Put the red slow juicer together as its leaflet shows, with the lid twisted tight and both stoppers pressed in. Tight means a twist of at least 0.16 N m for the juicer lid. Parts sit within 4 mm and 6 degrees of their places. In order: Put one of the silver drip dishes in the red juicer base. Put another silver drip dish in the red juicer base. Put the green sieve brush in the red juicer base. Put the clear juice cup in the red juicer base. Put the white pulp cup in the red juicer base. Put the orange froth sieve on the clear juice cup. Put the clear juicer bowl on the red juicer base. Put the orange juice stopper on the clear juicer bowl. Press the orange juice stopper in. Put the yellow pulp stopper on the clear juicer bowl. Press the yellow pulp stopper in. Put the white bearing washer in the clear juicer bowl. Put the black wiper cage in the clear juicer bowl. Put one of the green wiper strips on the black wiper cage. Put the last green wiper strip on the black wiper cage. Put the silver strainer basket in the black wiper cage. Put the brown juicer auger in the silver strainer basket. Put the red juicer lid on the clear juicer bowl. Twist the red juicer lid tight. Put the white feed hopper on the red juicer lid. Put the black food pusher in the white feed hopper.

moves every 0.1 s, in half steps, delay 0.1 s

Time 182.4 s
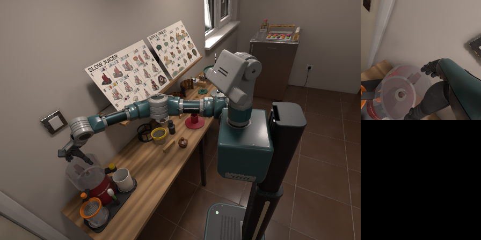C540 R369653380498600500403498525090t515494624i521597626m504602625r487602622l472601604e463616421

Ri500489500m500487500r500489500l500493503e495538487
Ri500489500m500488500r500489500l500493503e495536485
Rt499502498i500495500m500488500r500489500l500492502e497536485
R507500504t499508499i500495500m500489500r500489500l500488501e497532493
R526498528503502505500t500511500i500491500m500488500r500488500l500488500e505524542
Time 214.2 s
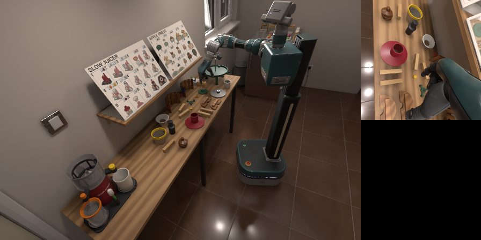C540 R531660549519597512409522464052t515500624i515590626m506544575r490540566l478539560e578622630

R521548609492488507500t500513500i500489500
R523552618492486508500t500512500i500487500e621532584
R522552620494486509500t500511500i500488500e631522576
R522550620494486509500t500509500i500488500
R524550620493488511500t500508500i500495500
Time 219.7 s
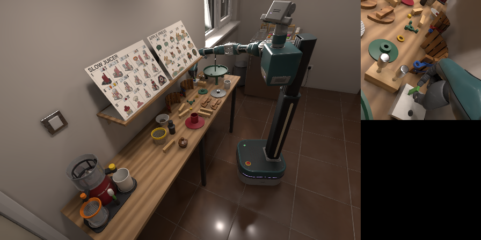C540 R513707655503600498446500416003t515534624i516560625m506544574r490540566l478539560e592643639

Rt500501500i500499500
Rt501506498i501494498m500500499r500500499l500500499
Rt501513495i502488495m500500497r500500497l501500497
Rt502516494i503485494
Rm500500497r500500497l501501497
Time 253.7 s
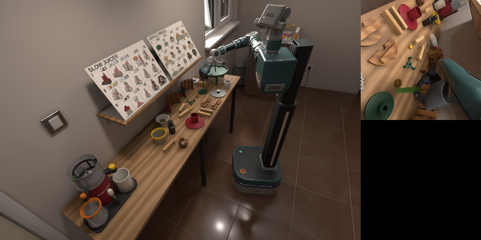C540 R529688605469593520447500415000t516536624i517558625m506545563r490543556l478542550e633627636

hold
B500501500
B501505500
R501500496502500500500 B503511499
B505518499
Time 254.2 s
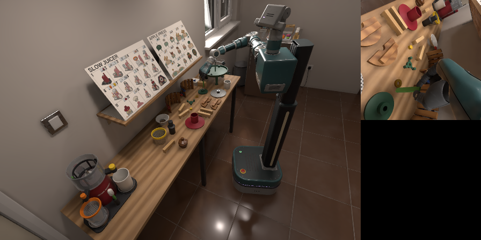C540 R529688604468593520447500415000t516536624i517558625m506545563r490543556l478542550e632627634

B507524499
B508530498
B510535497
R502498498 B511540497
B512545497
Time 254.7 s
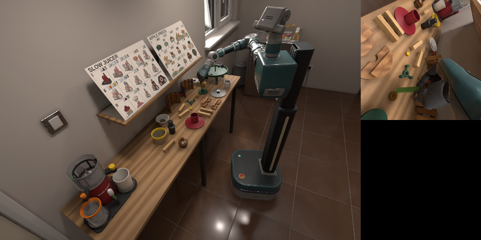C540 R523688590469593521446501416000t516536624i517558625m506545563r490543556l478542550e626627619

B513550497
B515555497
B516559496
B518562496
B518566496
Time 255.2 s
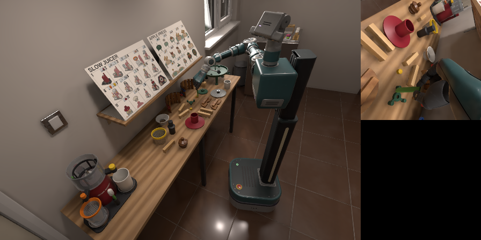C540 R511688564469593521445501417000t516536624i517558625m506545563r490543556l478542550e615627593

B519569496
B519571495
B520573495
B521574495
B521575495
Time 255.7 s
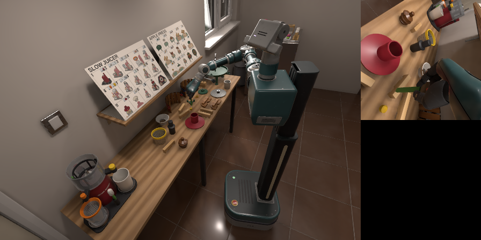C540 R496688532469593522444501417000t516536624i517558625m506545563r490543556l478542550e601627559

B521576495
B521576495
B521576495
B520575495
B520573495
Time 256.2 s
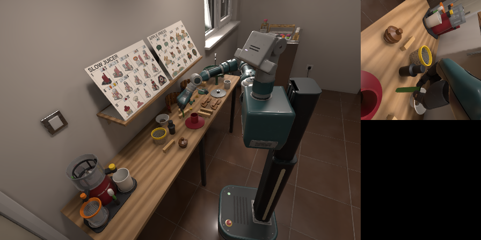C540 R480688498470593522442501418000t516536624i517558625m506545563r490543556l478542550e585627523

B520571495
B519568495
B518566496
B517562496
B516559496
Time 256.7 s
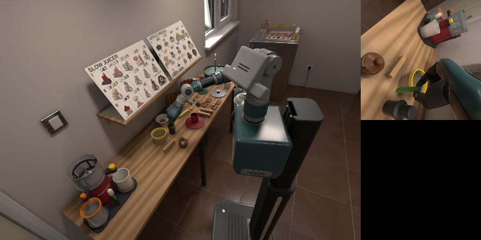C540 R465688468470593523441501419000t516536624i517558625m506545563r490543556l478542550e570627491

B515555496
B514551497
B512545497
B511540498
Rt503516495 B509535498
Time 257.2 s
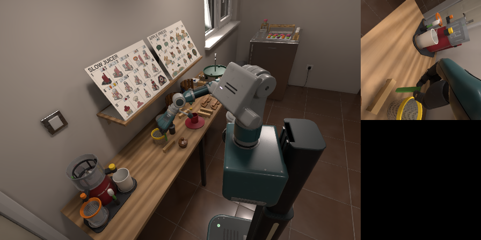C540 R453688446470593523440501420000t516536624i517558625m506545563r490543556l478542550e559627468

B508529498
B506523498
B505517499
B503512499
hold
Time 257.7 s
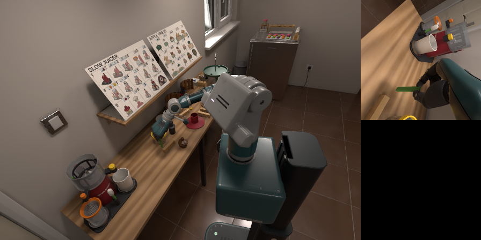C540 R448688437470593523439501420000t517536624i517558625m506545563r490543556l478542550e554627458

hold
hold
hold
hold
hold
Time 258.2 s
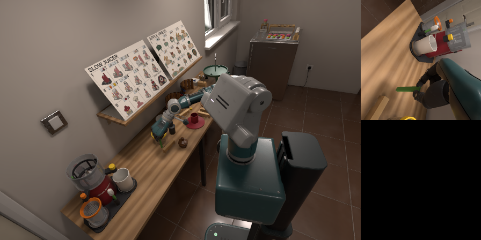C540 R448688437470593523439501420000t517536624i517558625m506545563r490543556l478542550e554627458

hold
hold
R494492490500504500500
R485486482500508500500
R475478474502514502500
R469472466502518502500
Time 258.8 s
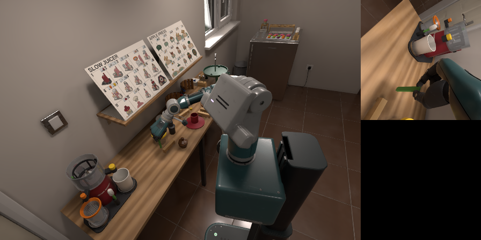C540 R446687435471593524436501423000t517536624i517558625m506545563r490543556l478542550e552627458

R455460453502526502500
R443450442502532502500
R429440433502540502500
R422434427502544502500
R418430428500546502500
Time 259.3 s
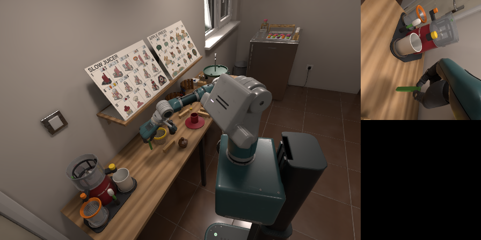C540 R432675422478592533418501442000t517536624i517558625m506545563r490543556l478542550e531627459

R415428432500546502500
R411428439499548504500
R408428445499546504500e366458448
R407428450500546502500e371450434
R408426453500546502500
